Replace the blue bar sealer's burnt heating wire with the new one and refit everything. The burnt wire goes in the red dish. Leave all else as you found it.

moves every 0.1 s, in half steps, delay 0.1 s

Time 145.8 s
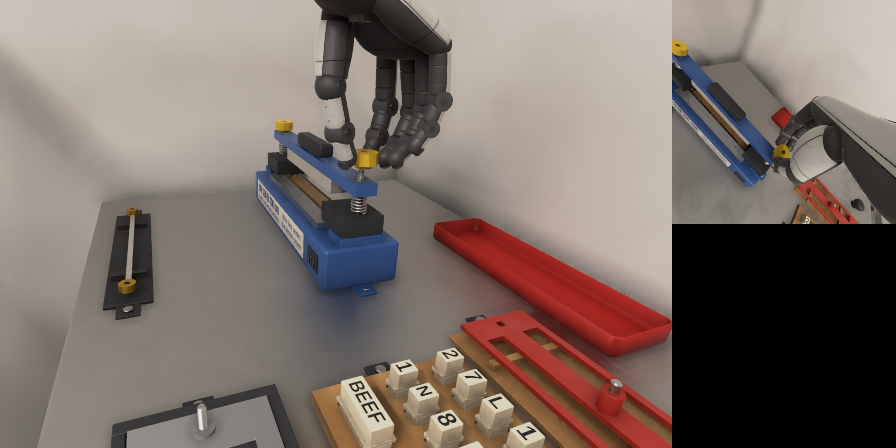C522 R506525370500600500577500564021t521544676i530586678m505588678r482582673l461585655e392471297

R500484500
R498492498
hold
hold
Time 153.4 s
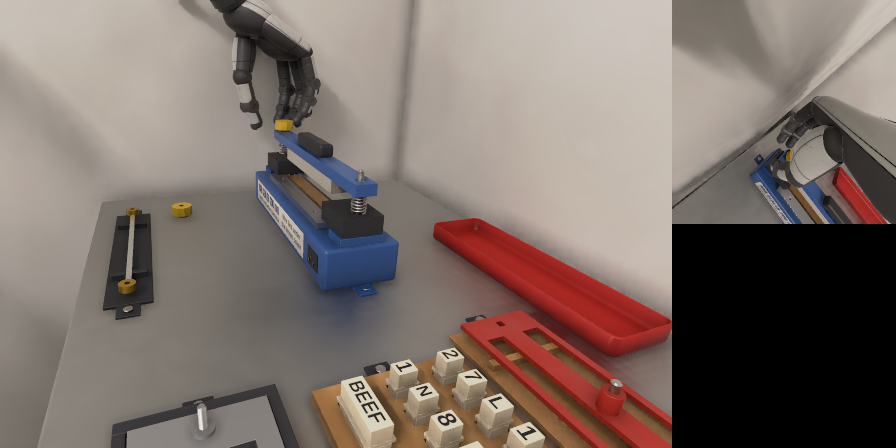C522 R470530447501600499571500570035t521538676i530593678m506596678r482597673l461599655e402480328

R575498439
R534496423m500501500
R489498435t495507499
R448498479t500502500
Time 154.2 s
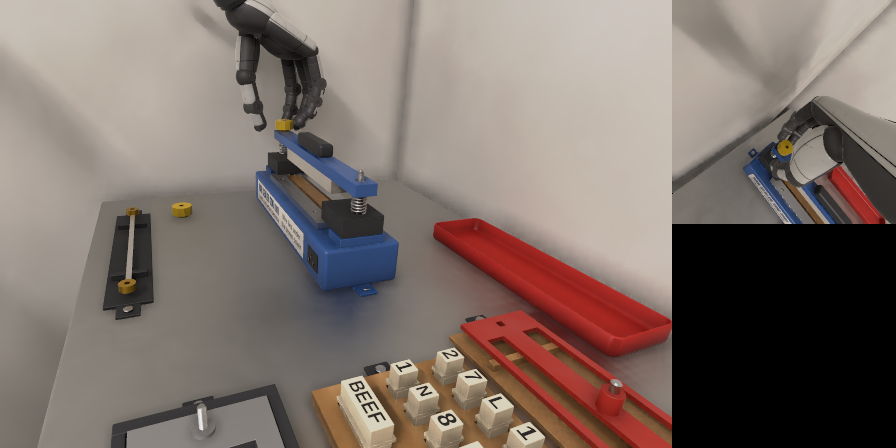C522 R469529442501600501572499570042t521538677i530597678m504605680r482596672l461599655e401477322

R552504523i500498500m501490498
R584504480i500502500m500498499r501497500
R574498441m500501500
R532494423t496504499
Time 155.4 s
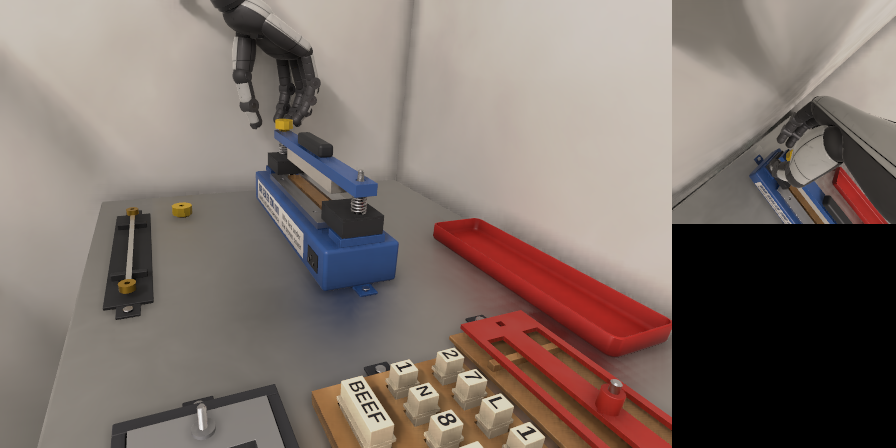C522 R470529447501600500571500570035t521538676i530593678m506596678r482597673l461599655e402480328

R575498439m499500500
R532496425i500502500m500501500
R486498436t495508499
R448496481t499502500
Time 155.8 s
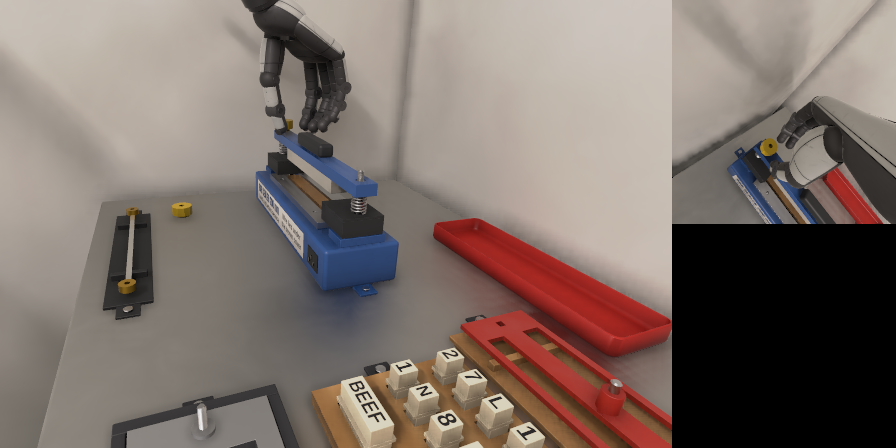C522 R480529436499600500571500570037t522537677i530595678m506595678r482596673l461599655e405479324

R435496528
R427500561i501496500
R433502568i501487499
R489502551i500489498
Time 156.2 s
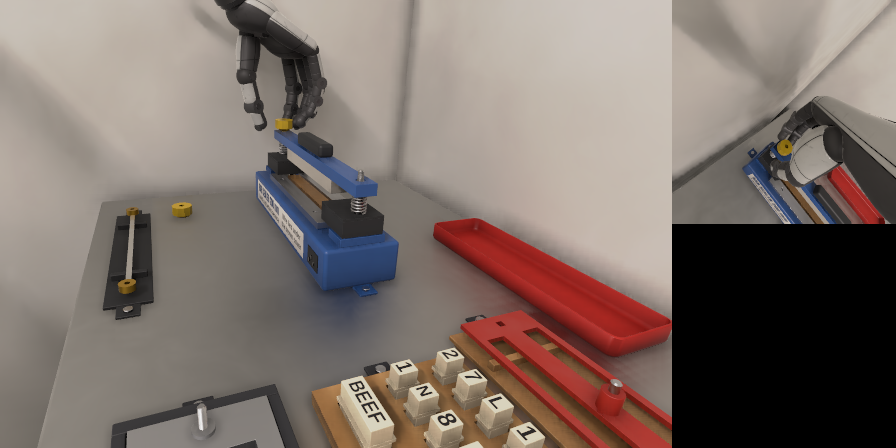C522 R469528442501600501572499570042t521538677i530598678m505605680r482596673l461599655e401477322

R545502531i500498500m500490498
R551504511i500501500m500498500r501497499
R522500500
Rm500501500
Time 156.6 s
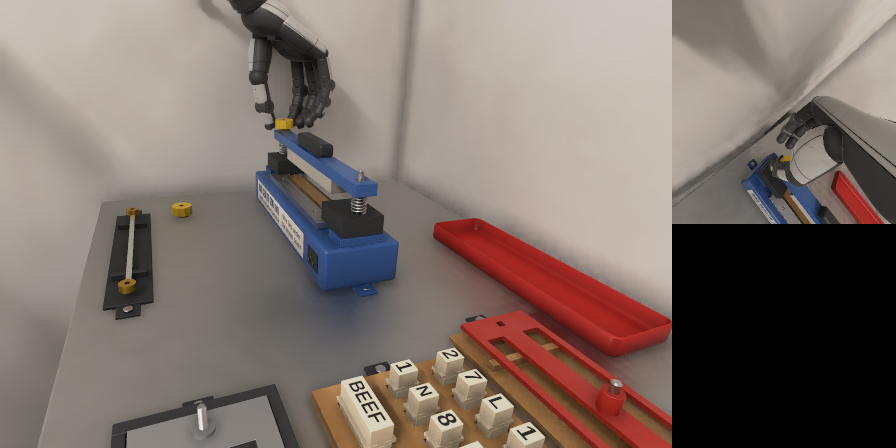C522 R474530449500600499571501571035t521538677i530594678m506594678r482595673l461599655e406482332

Ri500501500m500501500
Rr500501500
hold
R502496496
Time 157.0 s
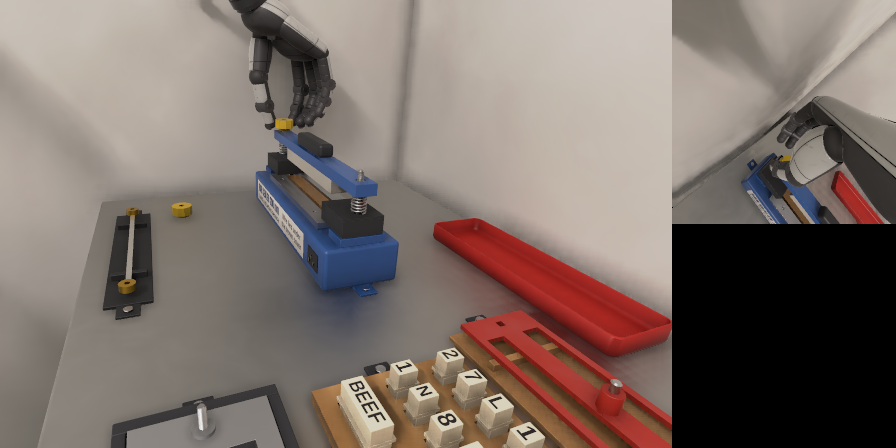C522 R474529448500600500571500570036t522538677i530595678m506595678r483596672l461599655e406482331

hold
hold
R502498496
hold
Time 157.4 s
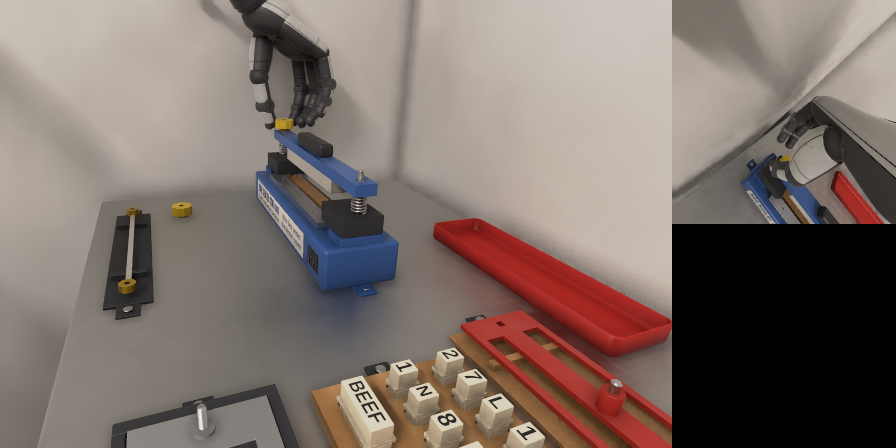C522 R474529448500600500571500570036t522537677i530595678m506595678r483596672l461599655e406482331

hold
R532498465t498501499
R555498433
R532498421t492504499
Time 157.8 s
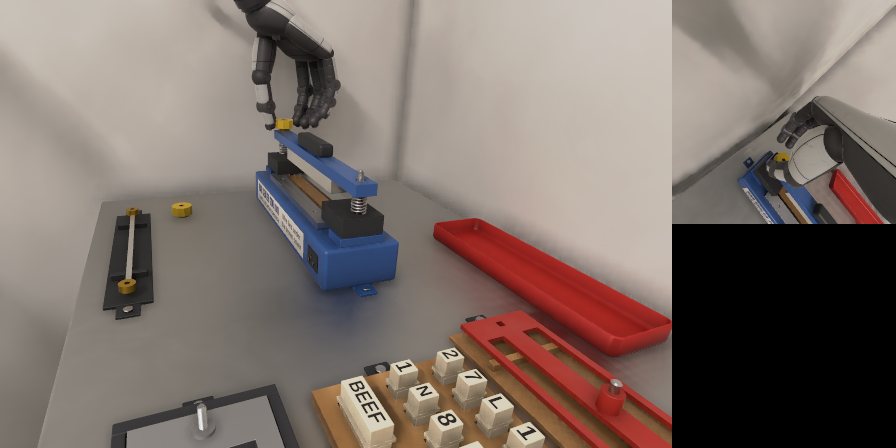C522 R478529444500600500571500570043t528531678i530595678m506595678r483596672l461599655e406482330

R486498436t493509498
R446496480t499502500
R433496527t501500500
R428500559t502499501
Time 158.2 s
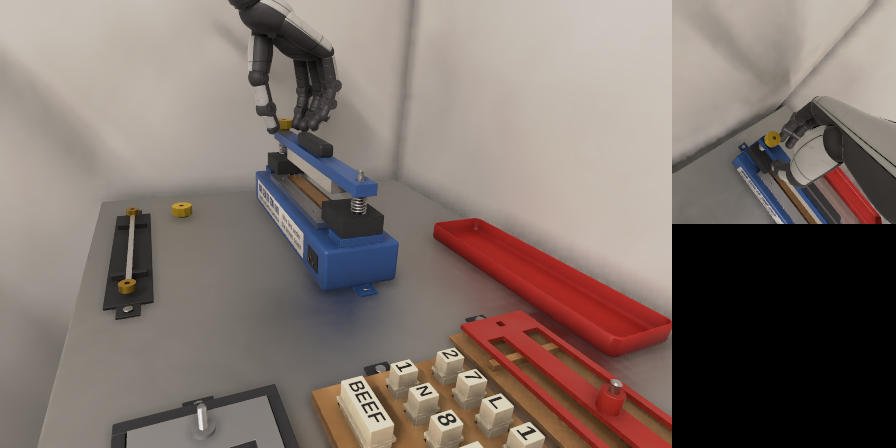C522 R475529435501600501571499570038t519539676i529602679m506595678r483596672l461599655e402476320

R435500568i501488498
R489502551i500489498
R554502524t501500500i500498500m501490498
R583500478i500501501m500498500r500497500
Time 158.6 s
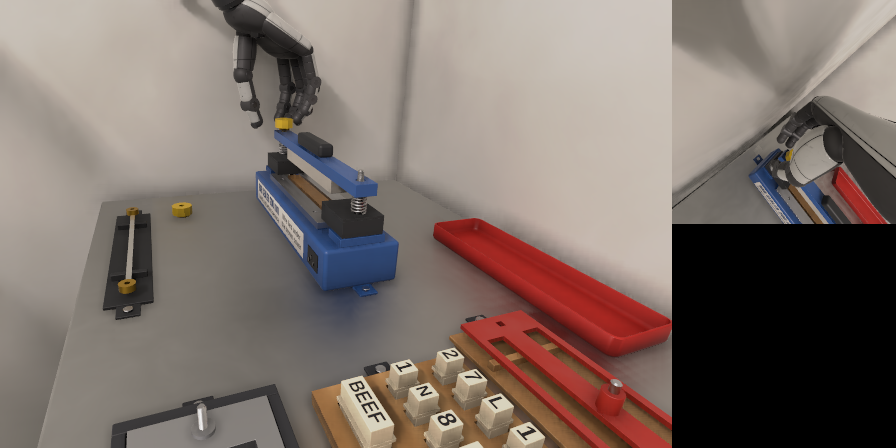C522 R470529447501600499571500570035t521538677i530593677m506596678r482597673l461599655e402480328

R570498441
R532498423t494504499i500501500m500501500
R489498433t494508499m500501500
R448496481t499502500
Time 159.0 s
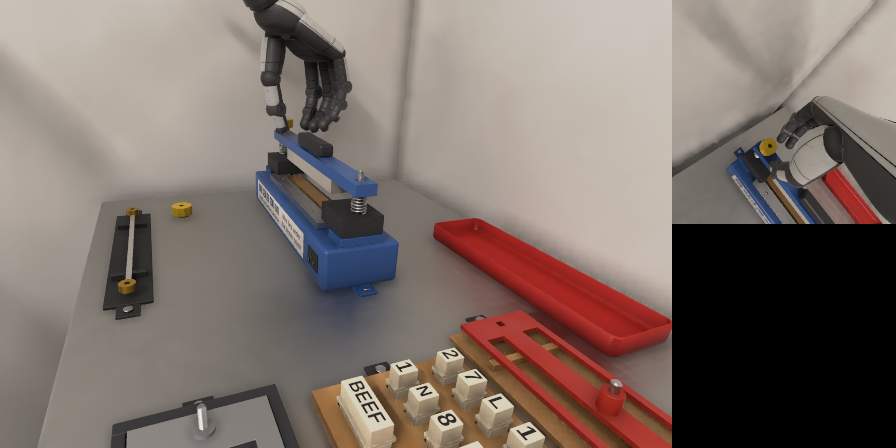C522 R480529436500600500571500570036t521537677i530595678m506595678r482596673l461599655e405479324

R433496529
R427502561
R435502566i501488498
R489502551i500490498
